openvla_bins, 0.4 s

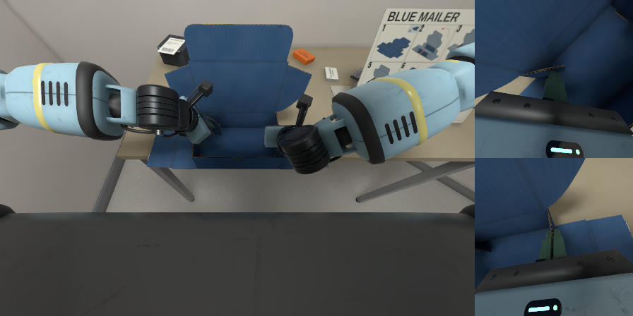R 123 -91 490, -1 -36 93, 100 -1 1, 2. L -85 -97 490, 28 -4 96, 55 83 -12, 0. Base. Head 0 62. Camera 444, 0 -47 -88

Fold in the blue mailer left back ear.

128 128 128 128 128 128 0 138 117 133 134 114 96 0 128 128 128 128 128
